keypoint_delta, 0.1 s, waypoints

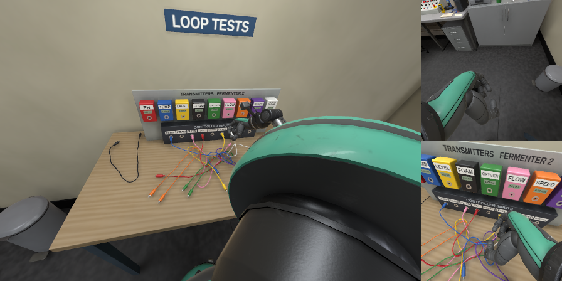R 113 408 528, -50 86 -12, -11 8 99, 12, tips 17 28 106, 18 66 107, 6 44 75, -10 40 66, -21 39 60. L -565 382 -174, -13 89 44, 79 -18 59, 9, tips 17 -30 107, 18 -65 107, 7 -43 74, -10 -40 66, -21 -39 59. Base. Head -52 37. Camera 557, 4 64 77, 100 -6 0

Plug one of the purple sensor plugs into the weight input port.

R510503503511500484500500482t501498500i500500500m500500500r500500500l500500501 L500501499502498503495500498t500500500i500500500m500499499r500500500l501500499 B500500500 E505500
